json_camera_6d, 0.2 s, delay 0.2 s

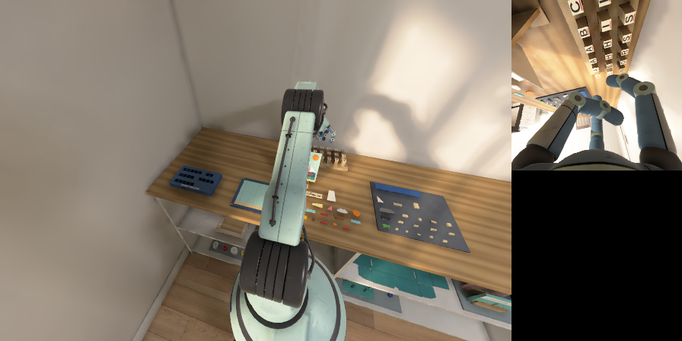R 346 -148 939, 49 64 59, 74 -67 10, 36, tips 0 28 102, 21 13 147, -21 13 147. Base. Head -73 46. Camera 728, 0 -70 -72
{"arm": {"position": [0.346, -0.148, 0.939], "rotation": [-0.463, -0.388, 0.797, 0.738, -0.666, 0.104], "gripper": 0.036, "thumb": [0.000, 0.028, 0.102], "index": [0.021, 0.013, 0.147], "middle": [-0.021, 0.013, 0.147]}, "base": [0.000, 0.000, 0.000], "head": [-1.283, 0.800]}

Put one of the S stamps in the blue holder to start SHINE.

{"arm": {"position": [0.366, -0.174, 1.016], "rotation": [-0.220, -0.678, 0.701, 0.798, -0.538, -0.270], "gripper": 0.036, "thumb": [0.000, 0.028, 0.102], "index": [0.022, 0.013, 0.147], "middle": [-0.022, 0.013, 0.147]}, "base": [0.000, 0.000, 0.000], "head": [-1.281, 0.800]}
